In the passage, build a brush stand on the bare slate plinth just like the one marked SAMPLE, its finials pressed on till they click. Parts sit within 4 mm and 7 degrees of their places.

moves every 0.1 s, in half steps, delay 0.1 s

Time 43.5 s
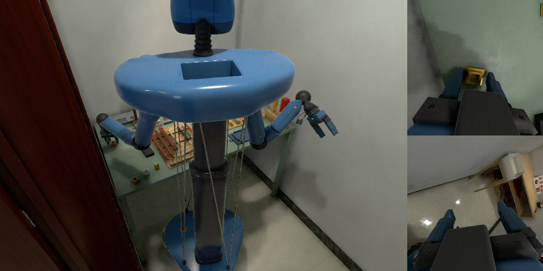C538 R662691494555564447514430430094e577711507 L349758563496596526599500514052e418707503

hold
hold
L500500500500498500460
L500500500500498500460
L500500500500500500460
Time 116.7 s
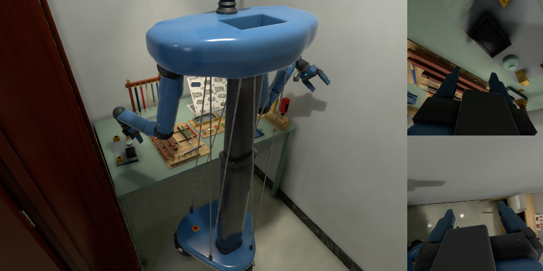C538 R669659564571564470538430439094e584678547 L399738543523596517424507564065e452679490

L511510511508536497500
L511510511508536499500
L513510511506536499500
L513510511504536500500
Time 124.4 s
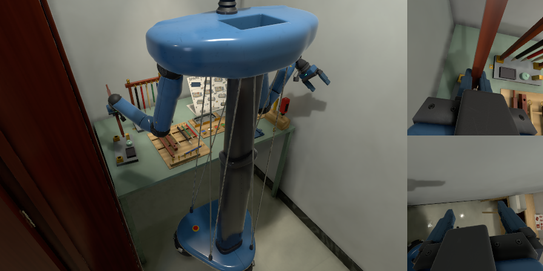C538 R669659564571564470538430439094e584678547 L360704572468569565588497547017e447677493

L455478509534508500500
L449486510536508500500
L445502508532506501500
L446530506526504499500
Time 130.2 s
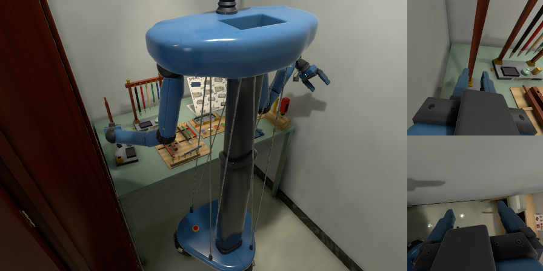C538 R669659564571564470538430439094e584678547 L364719552470542586594500533028e458681482

L533520490466502488500
L538520494466500486500
L542516497466498486500
L548512499466496486500
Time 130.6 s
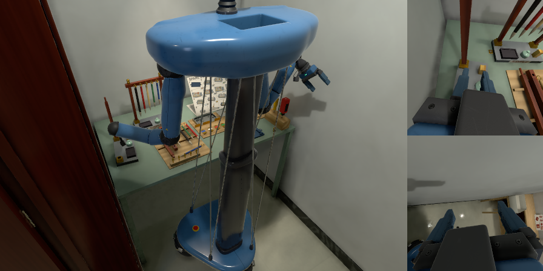C538 R668659564571564470538430439094e584678547 L372724550476565572595499533028e462681481

L558508500468494485500
L569506503468494485500
L577504506468494483500
L587502507470492481500
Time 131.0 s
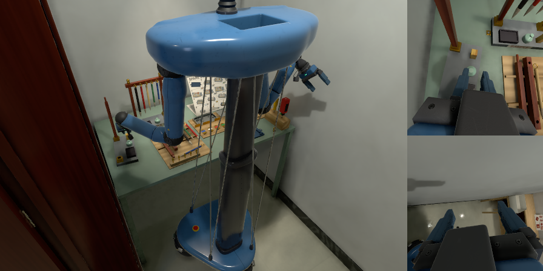C538 R669659564571564470538430439094e584678547 L386726550481583552593497537028e467682481

L593502504470492481500
L597506502470492481500
L599510499472492479500
L596514498472494479500
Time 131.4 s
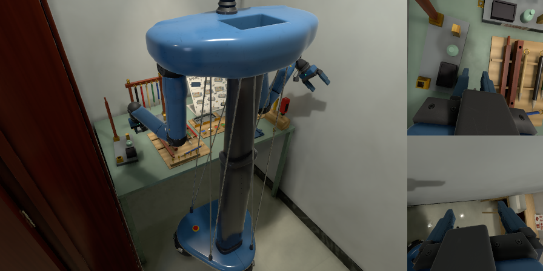C538 R669659564571564470538430439094e584678547 L406726551491595531589494545028e470682479

L592518494470496481500
L585520491468498481500
L579524487466498482500
L573528484466500484500
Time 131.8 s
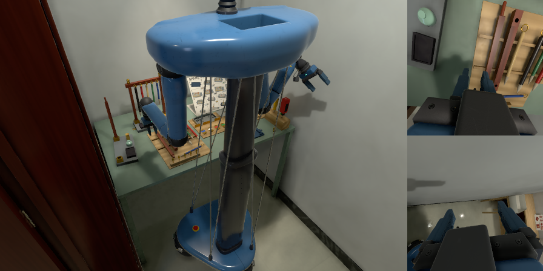C538 R669659564571564470538430439094e584678547 L426730549503600507587494550028e470682480

L569532482466500486500
L562548479469500489500
L552558478473502491500
L531546487483502494500
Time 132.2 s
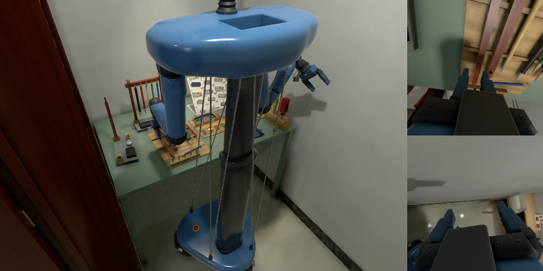C538 R669659564571564470538430439094e584678547 L439738545510598485586499551028e469682483

L511528495
L502514498
L500504498
hold
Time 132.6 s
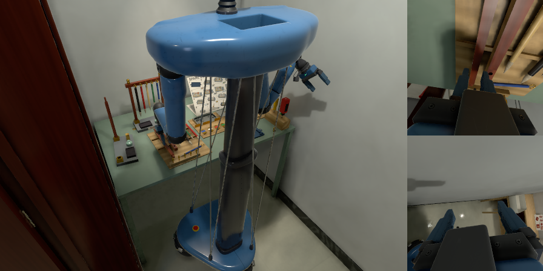C538 R669659564571564470538430439094e584678547 L443745543513597477586500550028e468682484

hold
L502516500
L502532498
L502540496
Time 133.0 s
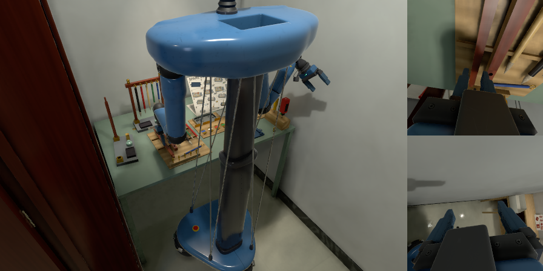C538 R669659564571564470538430439094e584678547 L443748543513597477586500550028e468682484

L502540496
L502534498
L502526498502500500500
L502514498
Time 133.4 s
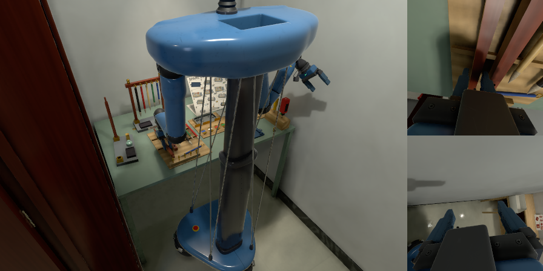C538 R669659564571564470538430439094e584678547 L444755543513596477586500550028e468682485

hold
hold
L500500500500500500472
hold
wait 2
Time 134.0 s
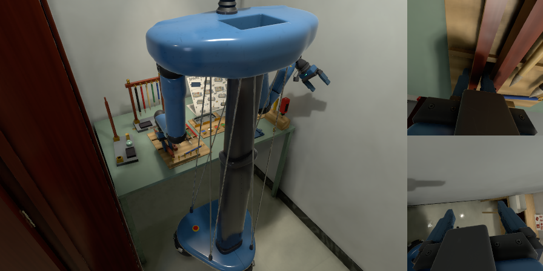C538 R669659564571564470538430439094e584678547 L444757542513597478586500550028e468682485

hold
hold
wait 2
L500498500
L500492500
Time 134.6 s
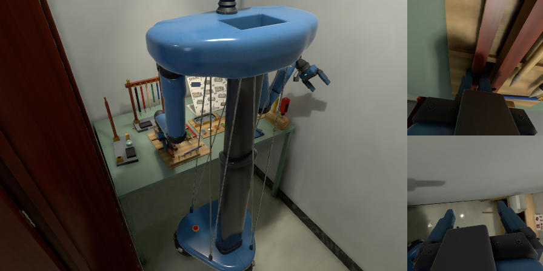C538 R669659564571564470538430439094e584678547 L444757542513597478586500550017e468682485

L500482500
L500468500
L496458498500498502500
L475464497502490514500
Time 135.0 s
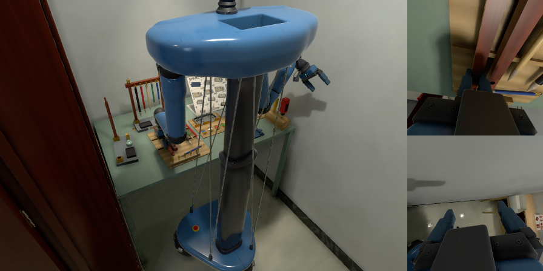C538 R669659564571564470538430439094e584678547 L443751542513597478586500551017e469682483

L453478495501482524500
L443486496503480528500
L441488494503480532500
L443484492503480532500
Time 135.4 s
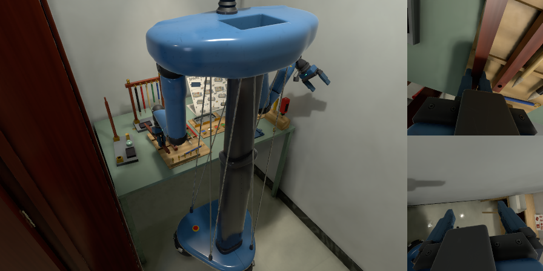C538 R669659564571564470538430439094e584678547 L432747541496598481576516563017e469682481

L445480492505480532500
L445478492505480532500
L445476490505480532500
L447472490507482531500
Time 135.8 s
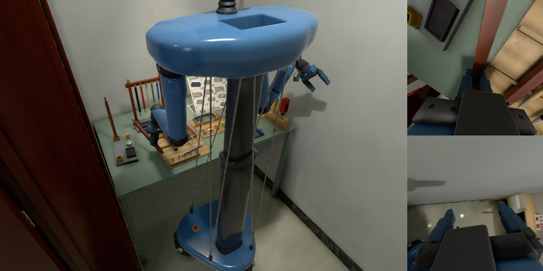C538 R669659564571564470538430439094e584678547 L419742539476595482560529575017e471682479

L448470488507482531500
L448466488507482531500
L450462487507482531500
L452458485507482531500
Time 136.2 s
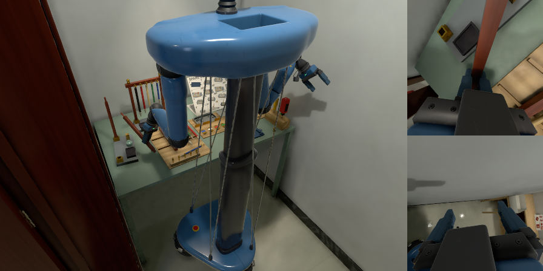C538 R669659564571564470538430439094e584678547 L408735537456588483541536584017e472682476

L452456483509482531500
L454454481509484531500
L456452481508484533500
L455454479506482534500
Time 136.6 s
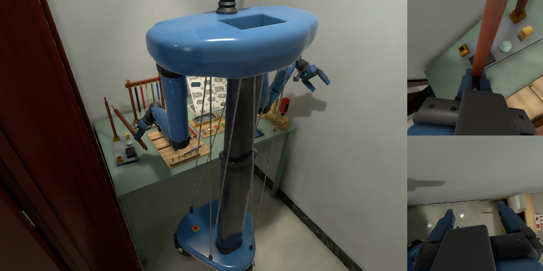C538 R669659564571564470538430439094e584678547 L398725533439577482520538590017e473682474

L453456477505480532500
L449464471505480530500
L444472470505478530500
L442480468505476528500
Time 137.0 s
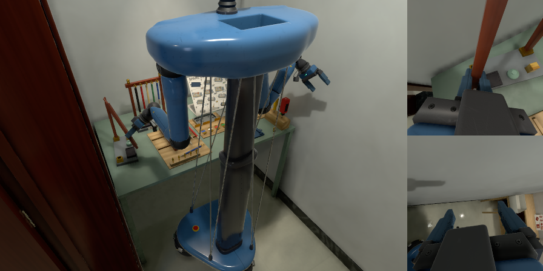C538 R669659564571564470538430439094e584678547 L386717527426562474497535593017e473682475

L438486469507476527500
L439492472509478527500
L441502474511480527500
L445526480513484527500
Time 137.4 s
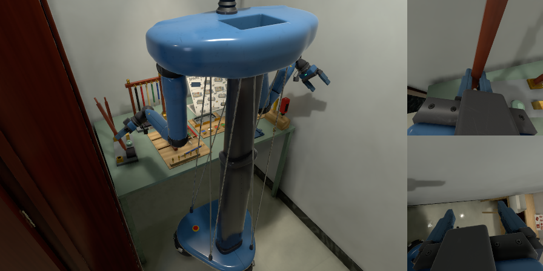C538 R669659564571564470538430439094e584678547 L374715521421550465476528593017e471682478

L456548485513488523500
L475550493507494513500
L494542497502498504500
L500524500
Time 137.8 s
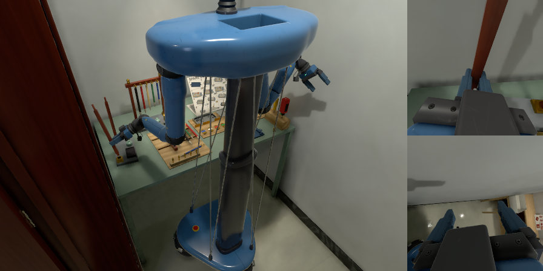C538 R668659564571564470538430439094e584678547 L366725518417541462466517592017e467682483

hold
hold
hold
L502508500
L502514500
